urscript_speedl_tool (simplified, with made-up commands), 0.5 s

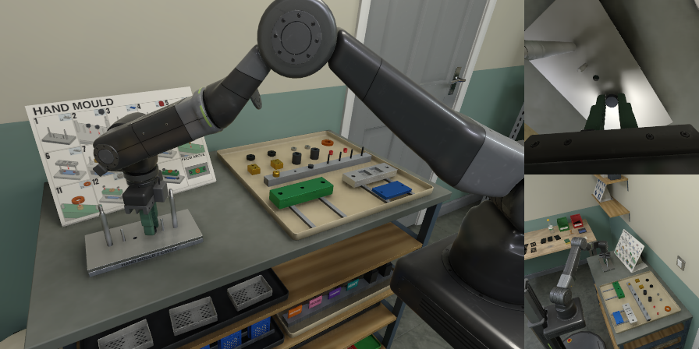R -242 459 580, 0 100 0, 3 0 100, 18. Base. Camera 499, 1 48 88, 100 -3 0

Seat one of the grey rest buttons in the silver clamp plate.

speedl(in_tool([-0.001, 0.001, -0.004, 0.00, 0.00, 0.00]), a=5)
rq_move(192)
set_base([0.000, 0.000, 0.000])
